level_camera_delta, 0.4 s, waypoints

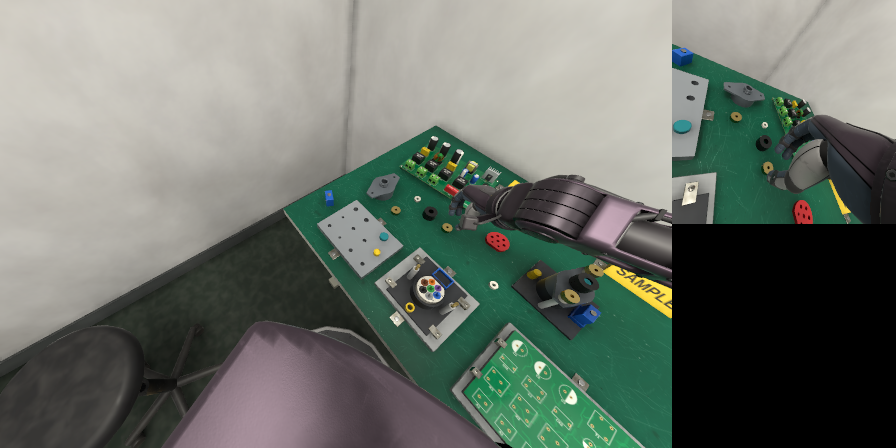R 254 388 262, 1 100 4, 6 -4 100, 22, tips 13 22 105, 20 57 106, 6 57 105, -8 34 55, -18 33 50. Base. Camera 1259, 0 84 54, 100 0 0

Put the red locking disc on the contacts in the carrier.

R595505505497550501542t500479500i500521500m500521500l500500500 B500500500
